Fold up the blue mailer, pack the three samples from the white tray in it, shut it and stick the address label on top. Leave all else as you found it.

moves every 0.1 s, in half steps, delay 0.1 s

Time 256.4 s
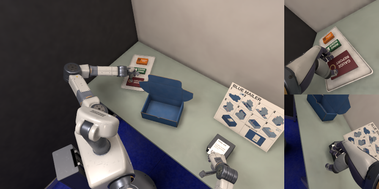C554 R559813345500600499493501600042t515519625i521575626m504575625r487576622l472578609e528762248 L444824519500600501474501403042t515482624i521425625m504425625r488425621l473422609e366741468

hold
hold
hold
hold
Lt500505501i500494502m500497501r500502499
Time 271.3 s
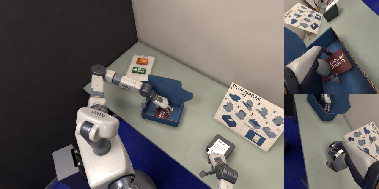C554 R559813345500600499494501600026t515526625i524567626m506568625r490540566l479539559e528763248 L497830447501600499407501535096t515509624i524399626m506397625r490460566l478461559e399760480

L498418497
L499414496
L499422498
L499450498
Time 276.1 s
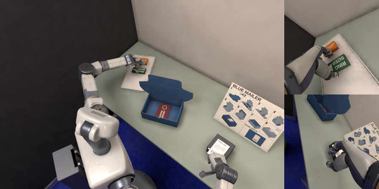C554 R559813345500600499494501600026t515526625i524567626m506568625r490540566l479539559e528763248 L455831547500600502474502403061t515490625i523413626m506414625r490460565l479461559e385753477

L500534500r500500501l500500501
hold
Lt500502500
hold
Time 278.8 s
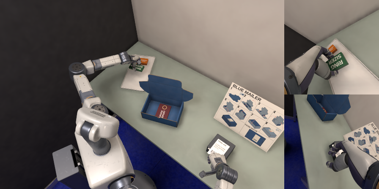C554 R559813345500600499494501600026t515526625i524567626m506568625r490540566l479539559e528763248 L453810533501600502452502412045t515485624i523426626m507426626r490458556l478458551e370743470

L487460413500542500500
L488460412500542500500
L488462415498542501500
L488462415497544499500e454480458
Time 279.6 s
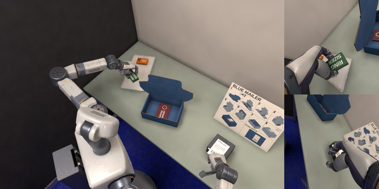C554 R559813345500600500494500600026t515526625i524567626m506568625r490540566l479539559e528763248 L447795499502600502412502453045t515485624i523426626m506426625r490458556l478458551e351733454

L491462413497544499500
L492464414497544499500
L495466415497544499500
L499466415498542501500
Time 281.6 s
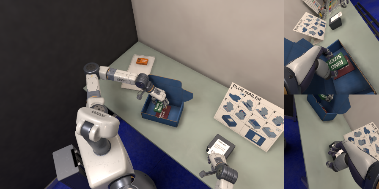C554 R559813345500600499494501600026t515526625i524567626m506568625r490540566l479539559e528763248 L496813446501600499407502536045t515485624i523426626m506426625r490458556l478458551e395757479

L507588507
L502582506
L501564504e510512501
L500544500
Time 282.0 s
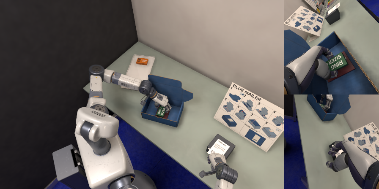C554 R559813345500600499493501600026t515526625i524567626m506568625r490540566l479539559e528763248 L497828447502600499407502536044t514485624i524426626m507425626r490457556l478458551e397761480

L500522500
hold
hold
hold
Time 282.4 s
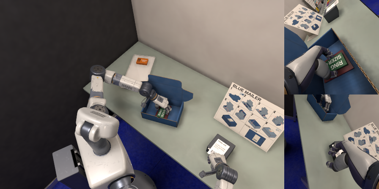C554 R559813345500600500494500600026t515526625i524567626m506568625r490540566l479539559e528763248 L497832447502600499407502536044t513485624i524426626m507425626r490457556l478458551e399762480

L501500502t503482497
hold
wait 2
Lt502484498i499507499m500507498
L497502499t501493499i500503499m500503499
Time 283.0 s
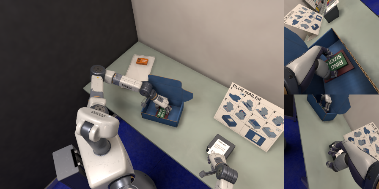C554 R559813345500600499494501600026t515526625i524567626m506568625r490540566l479539559e528763248 L497832447502600499407502536045t514485624i524426626m507425626r490457556l478458551e399762480

Lt500501500i500499500m500499500
L498504501t500503500i500498500m500497500
Lt500505500i500496500m500496500
Lt500514500i500484500m500485500r500502503l501502502
L498502501t501517500i500484500r500503504l501502503
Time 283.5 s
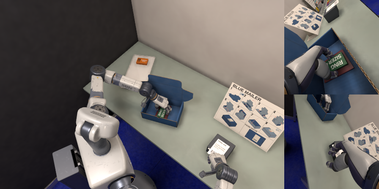C554 R559813345500600500494500600026t515526625i524567626m506568625r490540566l479539559e528763248 L497832447502600499407502536049t514487624i524423626m507422626r490457556l478458551e398762480

Lt501517499i500490499r500502507l501502504
Lt501505499l500501505
Lt500496500r500500504
L500496500l500500503
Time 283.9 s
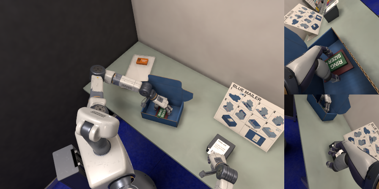C554 R559813345500600499494501600026t515526625i524567626m506568625r490540566l479539559e528763248 L497832447502600499407502536080t515503624i524408625m507409626r490460563l478461557e398762480

L500468500r500500502
L499432498t500498500
L493408497
L482404498
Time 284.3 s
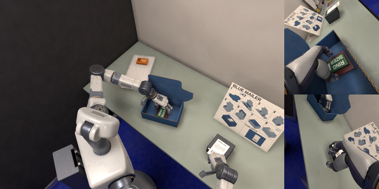C554 R559813346500600499493501600026t515526625i524567626m506568625r490540566l479539559e528763248 L496824447502600499407502536075t515498624i524408625m507408626r490460566l478461559e396758480

L449424507500498500500
L413456513500496500500
L389480520
L380488521498496501500
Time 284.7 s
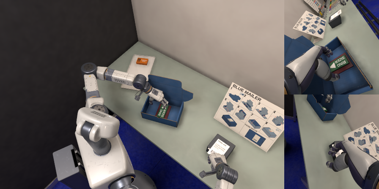C554 R559813345500600500494500600026t515526625i524567626m506568625r490540566l479539559e528763248 L484811448502600500406502534075t515498624i524408625m507408626r490460566l478461559e379748475

L382492527498494501500e385436434
L384494535498490501500
L390494548500484500500
L395494559501478502500
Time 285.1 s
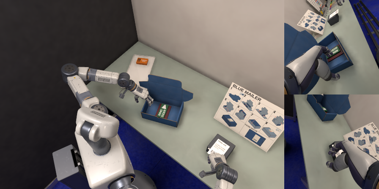C554 R559813345500600500494500600026t515526625i524567626m506568625r490540566l479539559e528763248 L461809454503600499404503529075t515498624i524408625m507408626r490460566l478461559e357736460

L402494573499474503500
L413496583498470501500
L421498592500466500500
L426498596501464502500
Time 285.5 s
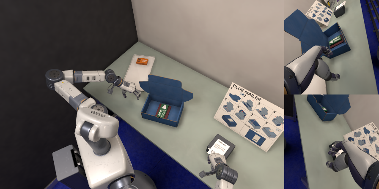C554 R559813345500600500494500600026t515526625i524567626m506568625r490540566l479539559e528763248 L442808469502600499401502510075t515498624i524408625m507408626r490460566l478461559e345731446

L431498600501462502500
L439500604500460500500
L450502606500458500500
L464504607501458502500
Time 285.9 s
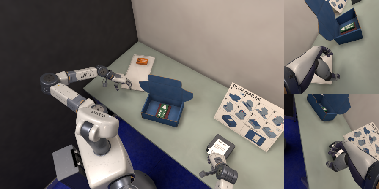C554 R559813345500600500494500600026t515526625i524567626m506568625r490540566l479539559e528763248 L429808489503600500401503484075t515498624i524408625m507408626r490460566l478461559e343731443

L479508607501458502500
L492510605501458502500
L507512605500458500500
L520514604500460500500
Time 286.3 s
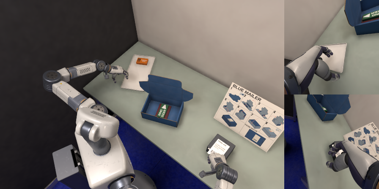C554 R559813345500600499494501600026t515526625i524567626m506568625r490540566l479539559e528763248 L425809508502600500409502459075t515498624i524408625m507408626r490460566l478461559e347730448

L534516604501460502500
L546518604503458501500
L558520603503458501500
L564522599503460501500
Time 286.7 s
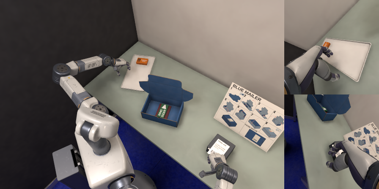C554 R559813345500600499494501600026t515526625i524567626m506568625r490540566l479539559e528763248 L432812532502600500426501432075t515498624i524408625m507408626r490460566l478461559e363732464

L570524597501460502500
L572524596502460499500
L575524597502460499500
L575524597503462501500
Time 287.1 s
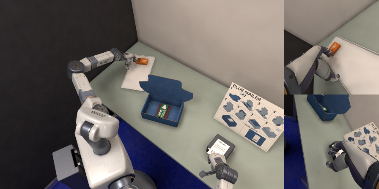C554 R559813345500600499494501600026t515526625i524567626m506568625r490540566l479539559e528763248 L443816549501600500445501417075t515498624i524408625m507408626r490460566l478461559e374742473

L575524597503462501500
L573524593503462501500e648584526
L554518565501472502500
L531506530
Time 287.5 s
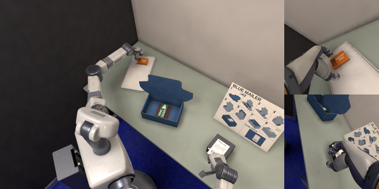C554 R559813346500600499493501600026t515526625i524567626m506568625r490540566l479539559e528763248 L459822570501600501471501404075t515498624i524408625m507408626r490460566l478461559e404763480

hold
hold
hold
L503520501t500499500i499501500m499501499
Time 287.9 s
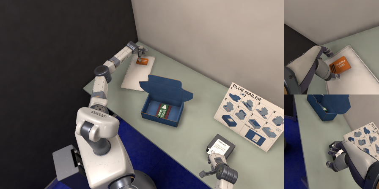C554 R559812345501600500493501600026t515526625i524567626m506568625r490540566l479539559e528763248 L460822572501600501473501404075t515498624i524408625m507408626r490460566l478461559e407764480

L504536499
L504546499m500501500
L500542500
L500542500
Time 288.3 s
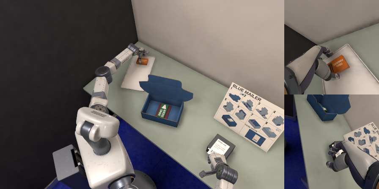C554 R559813345500600499494501600026t515526625i524567626m506568625r490540566l479539559e528763248 L461828572500600501473501404073t515497624i523409625m506409625r490460566l478461559e409767480

L500538500
L500524500
L500510500
hold
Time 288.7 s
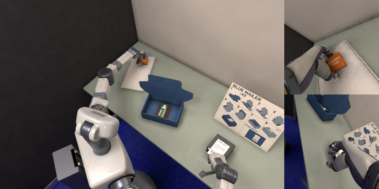C554 R559813345500600499494501600026t515526625i524567626m506568625r490540566l479539559e528763248 L461835572500600501473501404073t515497624i523409625m507410625r490460566l478461559e411769479

hold
hold
L501498502t500487500i500514500m500512500
hold
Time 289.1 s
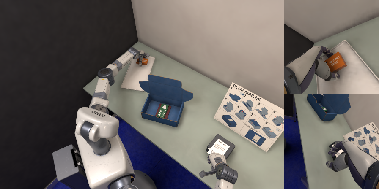C554 R559813345500600499494501600026t515526625i524567626m506568625r490540566l479539559e528763248 L461835572500600501473501404067t515494624i523413625m507412625r490460566l478461559e411769479

L501498502t500488500i500513500m500512500
Lt500503500i500500501
Lt500497500i500501500m500501499
Lt501489499i500503500m500503499r500500498l501500499
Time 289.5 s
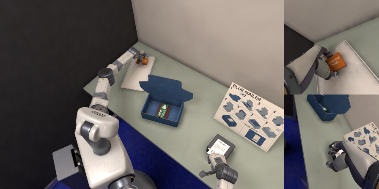C554 R559813345500600499494501600026t515526625i524567626m506568625r490540566l479539559e528763248 L461834572500600501473501404053t515490624i523421626m507422626r490460566l478461559e411769479

Lt501481498i500507499m500505498r500500497l501500497
L500482500t501482498i499508499m499507498
L500450500t501482498i499511499m499510498r500500497l501500497
L495422489502502499500r500500497
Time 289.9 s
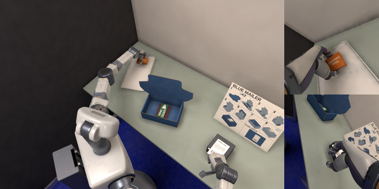C554 R559813346500600499494501600026t515526625i524567626m506568625r490540566l479539559e528763248 L461831572500600501473501404050t515486624i523421625m506421625r490460562l479461556e410768479

L487410468502510499500l500499498
L472422442500518500500t501482497r500499497l500500498
L460450416500528500500
L452478397498534501500m500508498r500499497l500499498
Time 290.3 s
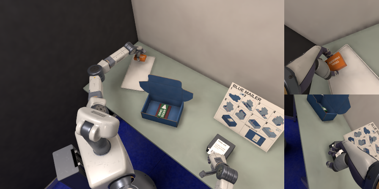C554 R559813345500600500494500600026t515526625i524567626m506568625r490540566l479539559e528763248 L457816562501600503463503407049t515487624i523422626m506422625r490459559l479461553e391757479

L449490388497538499500
L449492388497538499500e409408459
L449492388497538499500r500499499l500499499e419420452
L450492390497536499500e427426447
